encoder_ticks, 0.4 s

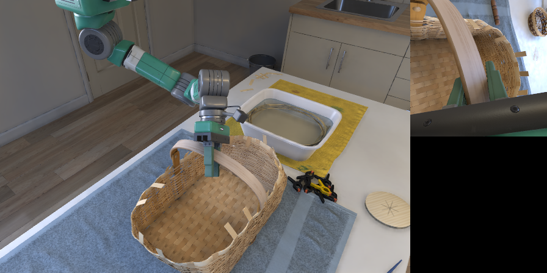R joints -26 60 50 91 118 81 -53, 632 -187 247, 41 -56 -72, 1 -79 62, 22. Torso joints 152. Base. Camera 937 -617 778, -47 62 -62, 79 61 0
1749,2731,2616,3089,3393,2975,1441,22,152,0,0,2048

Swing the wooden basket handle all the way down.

1818,2815,2713,3039,3486,3057,1412,0,151,0,0,2048
